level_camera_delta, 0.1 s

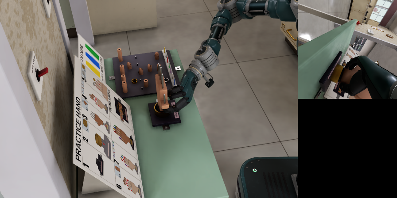R 3 856 874, -92 36 -15, 16 -1 -99, 44, tips 16 17 124, 24 76 125, 7 76 126, -11 43 56, -22 42 51. Base. Camera 905, -4 69 72, 100 6 0

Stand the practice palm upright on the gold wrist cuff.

R500500500500500500502t500498500i500502500m500502500r500500500l501499501 B500500500
